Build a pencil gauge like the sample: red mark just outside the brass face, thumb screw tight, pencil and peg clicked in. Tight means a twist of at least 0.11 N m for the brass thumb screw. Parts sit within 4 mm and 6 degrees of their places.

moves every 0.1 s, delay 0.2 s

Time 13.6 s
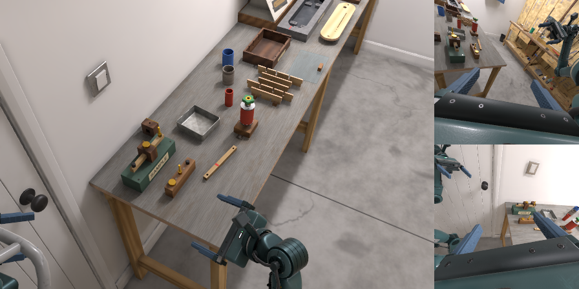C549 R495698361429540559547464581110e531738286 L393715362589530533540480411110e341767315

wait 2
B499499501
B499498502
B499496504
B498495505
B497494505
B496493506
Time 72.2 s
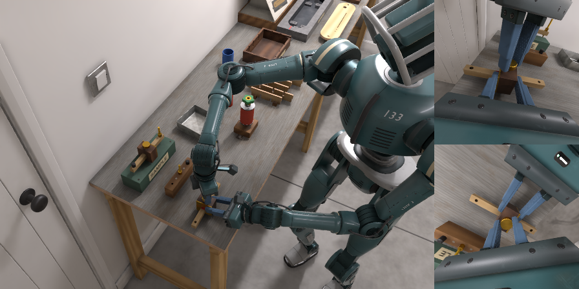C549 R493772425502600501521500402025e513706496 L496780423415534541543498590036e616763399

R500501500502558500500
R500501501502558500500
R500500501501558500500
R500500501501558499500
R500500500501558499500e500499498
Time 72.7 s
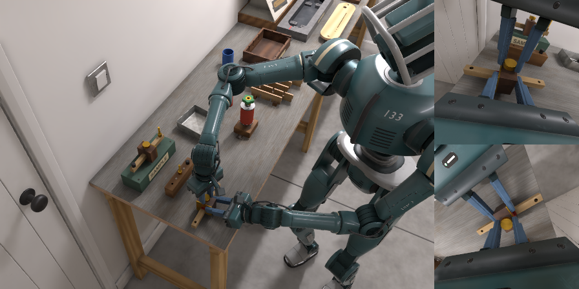C549 R493772425502600501422502437025e513707496 L496780423415534541543498590036e616763399

R500500500501558500500
R500501500501558500500
R500501500501558499500
R501501500501558499500
R501501500501558500500
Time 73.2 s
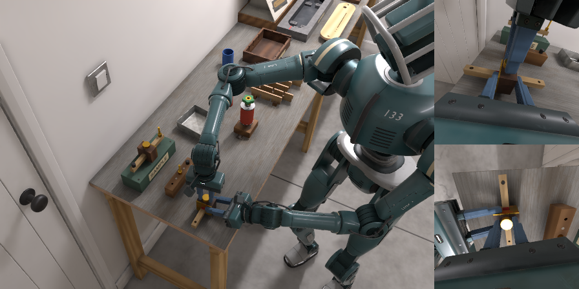C549 R493772425502600501409501541025e513708497 L496780423415534541543499590036e616762399

R501501500501558500500
R501501500501558500500
R501501500501558499500
R501501500501558499500e500500499
R501501500502558499500
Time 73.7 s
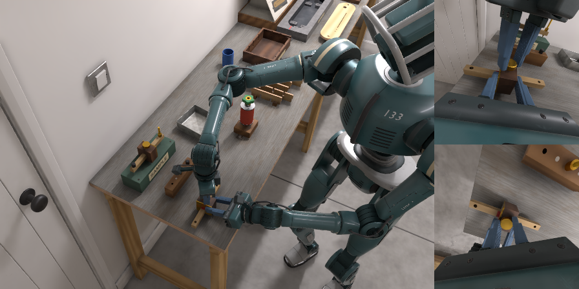C549 R493772425502600501496499600025e513710497 L496780423415534541543499590036e616762399

R501501500502558499500
R501501500501558500500
R501501500501558500500
R500501500501554499500
R500501499501533499500
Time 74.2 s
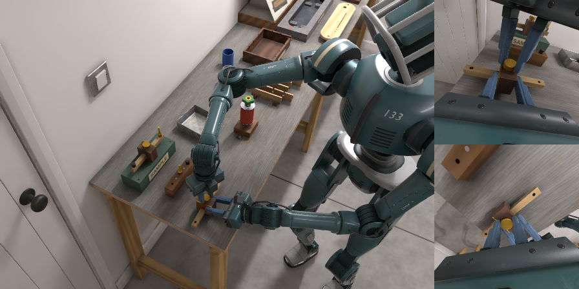C549 R493772425502600501588498548025e513711497 L496780423415534541543499590036e616762399

hold
R500500499500502499500
hold
hold
R500500500500493500510
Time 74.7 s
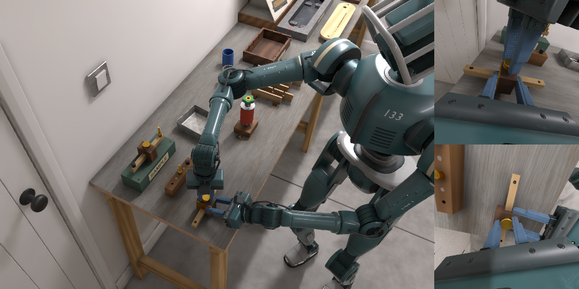C549 R493772425502600502600498499025e514712496 L496780423415534541543498590036e616762399

R500500500500483499507
R500501500499467499500
R500501500499451499500
R500500500499444500500
R500500500499442500500
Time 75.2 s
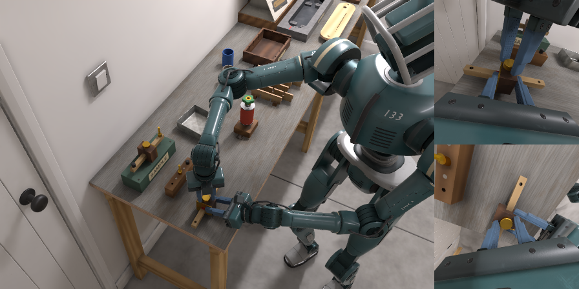C549 R493772425502600501597497526032e514711497 L496780423415534541543499590036e616762399

R499500500499442500500
R499500500499442500500
R500500500500442500500
R500500500500442500500
R500500500499442500500
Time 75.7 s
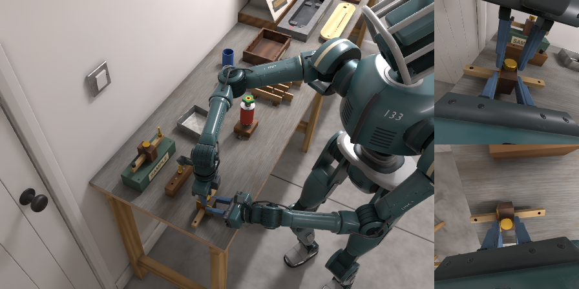C549 R493772425502600501522499598032e513710497 L496780423415534541543499590036e616762399

R500500500499442499500
R499500500499442499500e499494500
R499501500499442500500
R500500500499442500500
R500500500499442500500
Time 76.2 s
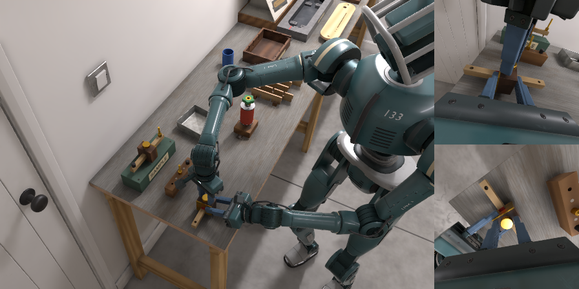C549 R493772425503600501423501563032e513708496 L496780423415534541543499590036e616762399

R500500499499442500500
R500500500499443500500
R500500500499443499500
R499500500500442499500
R499501500500442500500
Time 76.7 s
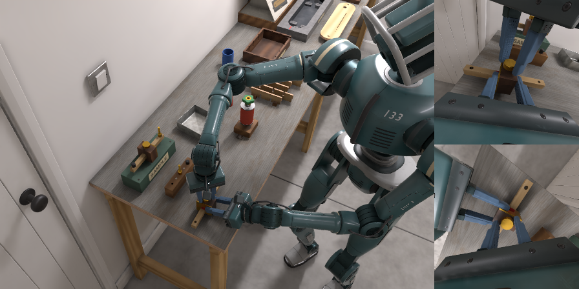C549 R493772425502600501409502460032e513707497 L496780423415534541543499590036e616763399

R500501500499442500500
R500500500499442500500
R500500500499442499500
R500500500499442499500
R500500500499442500500
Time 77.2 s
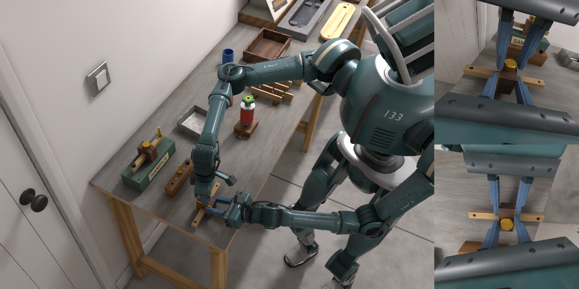C549 R493772425502600501495501400032e513707496 L496780423415534541543499590036e616763399

R500500500499442500500
R500501500500446500500
R499501500500467500500
R499500500500489500500
R500500500
